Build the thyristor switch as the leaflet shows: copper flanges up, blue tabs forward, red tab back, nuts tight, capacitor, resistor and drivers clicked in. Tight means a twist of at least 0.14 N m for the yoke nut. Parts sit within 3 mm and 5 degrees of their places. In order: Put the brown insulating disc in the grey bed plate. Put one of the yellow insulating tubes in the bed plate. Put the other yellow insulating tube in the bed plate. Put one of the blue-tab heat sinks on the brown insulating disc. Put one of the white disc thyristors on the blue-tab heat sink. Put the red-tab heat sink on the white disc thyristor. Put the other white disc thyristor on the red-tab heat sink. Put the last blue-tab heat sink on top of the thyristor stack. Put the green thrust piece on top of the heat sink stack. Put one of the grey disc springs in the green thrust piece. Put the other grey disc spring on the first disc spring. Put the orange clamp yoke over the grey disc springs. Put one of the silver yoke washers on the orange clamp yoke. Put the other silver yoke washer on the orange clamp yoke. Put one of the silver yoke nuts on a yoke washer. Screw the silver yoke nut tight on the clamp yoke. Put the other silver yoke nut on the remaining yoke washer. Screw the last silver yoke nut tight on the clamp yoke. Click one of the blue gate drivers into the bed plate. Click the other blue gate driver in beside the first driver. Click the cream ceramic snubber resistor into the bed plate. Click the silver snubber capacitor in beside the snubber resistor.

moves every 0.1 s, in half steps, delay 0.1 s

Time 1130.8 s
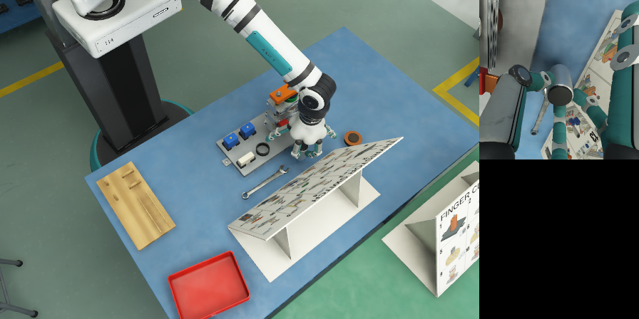C561 R544735395500600500505500400029t500479646i600467640m514519646r487519646l405469642e466628443

R483384502500466500500i499500500r512481487l504501502
R476386504500450500500
R472404506500442500500
R471426505500438500500i496501502l502501501
R471444505500436500500i494502503
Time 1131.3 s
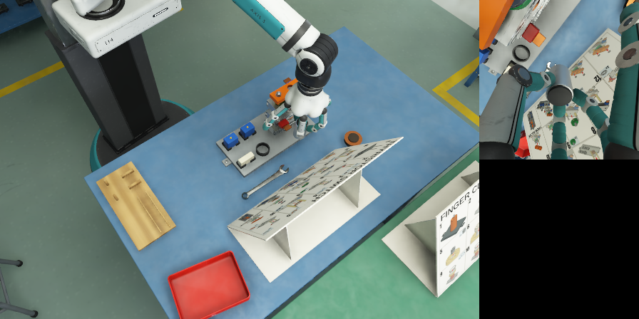C561 R538706396501600500550499414029t500479646i598468640m514519646r487518646l410470645e456608448

R471454505500436500500
R471464505499436502500i495502503r513481487
R469470504499436502500i495502502
R471472505500436500500
R469474507500436500500
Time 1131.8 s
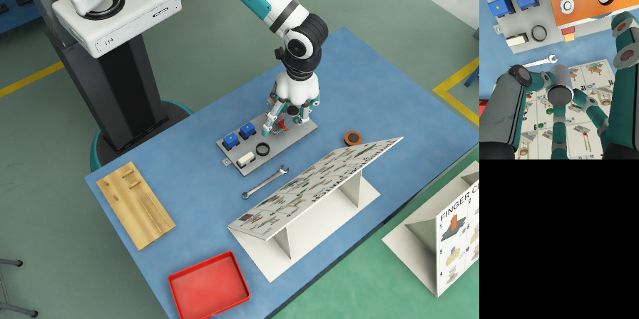C561 R531696397501600500591499459029t500479646i590471645m514519646r487518646l410471645e449599450

R469478507500436500500
R471484505500436500500
R471492505500436500500
R471500505500436500500
R469514507500436500500
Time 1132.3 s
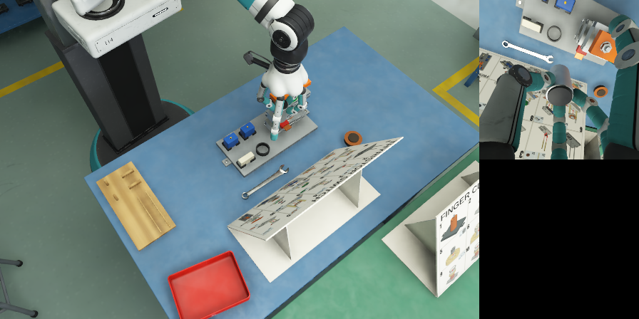C561 R524693399501600500599499513029t500479646i589471645m514519646r487518646l410471645e445594452

R471530505500436500500
R472560504500438500500
R474586505500444500500
R479602504498458499500
R486606502498472499500
